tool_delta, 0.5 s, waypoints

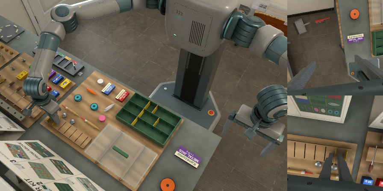R -430 1010 572, 0 100 0, -82 0 57, 17. L 333 794 355, 0 100 0, -82 0 57, 128. Base. Camera 1053, -1 82 57, 100 1 0

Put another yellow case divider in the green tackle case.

R500500502500500500483 L500500500500500500500 B500500500
